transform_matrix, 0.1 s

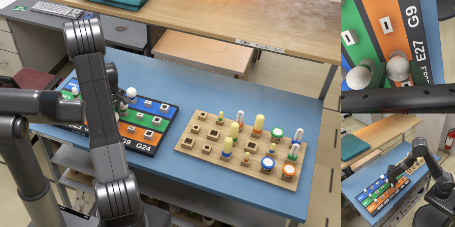R 469 244 936, 0 0 -100, -98 21 0, 43. Base. Camera -411 -335 1997, 66 25 -71, 36 -93 1
matrix: -0.210 -0.978 0.002 0.469 -0.978 0.210 0.003 0.244 -0.003 -0.001 -1.000 0.936; gripper: 0.043
base: 0.000 0.000 0.000

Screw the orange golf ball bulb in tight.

matrix: -0.611 -0.792 0.002 0.469 -0.792 0.611 0.001 0.244 -0.002 -0.001 -1.000 0.936; gripper: 0.053
